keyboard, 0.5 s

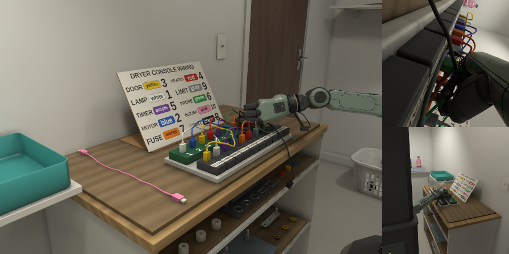R 184 333 1076, -74 33 58, -64 -9 -77, 1, tips 15 43 148, 21 72 149, 9 54 76, -13 52 68. Base. Camera 1267, 0 32 95, 100 0 0

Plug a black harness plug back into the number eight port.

> r8 w2 i1 q1 l1 x1
